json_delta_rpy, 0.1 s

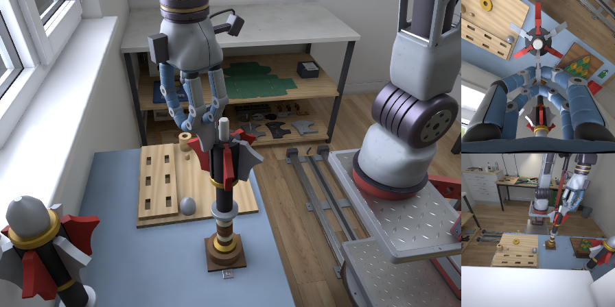R 775 114 410, -1 0 -100, -51 86 0, 2, tips 19 -8 145, 18 10 145, -18 7 146, -18 -4 146. Base. Camera 791 545 686, -13 -77 -63, -99 16 1

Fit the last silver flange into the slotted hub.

{"arm": {"position": {"x": 0.0, "y": 0.0, "z": -8.0}, "grip": 0.00}}
